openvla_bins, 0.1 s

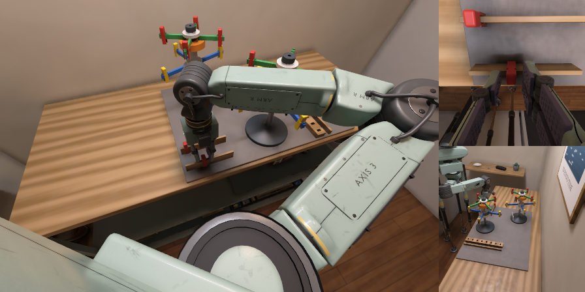R -49 26 553, 0 59 80, 94 -27 20, 28. Base. Camera 538, 0 -59 -81

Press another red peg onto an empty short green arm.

128 128 128 128 128 128 60 128 128 128
